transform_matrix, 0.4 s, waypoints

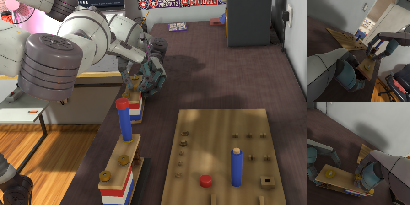R 580 94 109, -1 1 -100, 97 -25 -1, 15, tips 20 38 153, 33 75 154, 9 73 155. L 581 199 44, -69 -61 -38, -67 74 1, 38, tips 22 -28 153, 30 -85 154, 5 -87 154. Base. Camera 666 -1069 634, -2 89 -46, 100 -2 -10
right matrix: 0.252 0.968 -0.010 0.580 0.968 -0.252 0.009 0.094 0.006 -0.012 -1.000 0.109; gripper: 0.015; thumb: 0.020 0.038 0.153; index: 0.033 0.075 0.154; middle: 0.009 0.073 0.155
left matrix: -0.276 -0.667 -0.692 0.581 -0.261 0.745 -0.614 0.199 0.925 0.011 -0.380 0.044; gripper: 0.038; thumb: 0.022 -0.028 0.153; index: 0.030 -0.085 0.154; middle: 0.005 -0.087 0.154
base: 0.000 0.000 0.000

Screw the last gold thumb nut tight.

right matrix: 0.337 0.942 -0.007 0.580 0.942 -0.337 -0.009 0.095 -0.011 -0.003 -1.000 0.110; gripper: 0.000; thumb: 0.022 0.045 0.152; index: 0.033 0.071 0.153; middle: 0.009 0.071 0.154
left matrix: -0.276 -0.668 -0.691 0.581 -0.263 0.744 -0.614 0.199 0.925 0.012 -0.381 0.043; gripper: 0.023; thumb: 0.022 -0.039 0.151; index: 0.031 -0.079 0.153; middle: 0.005 -0.082 0.152
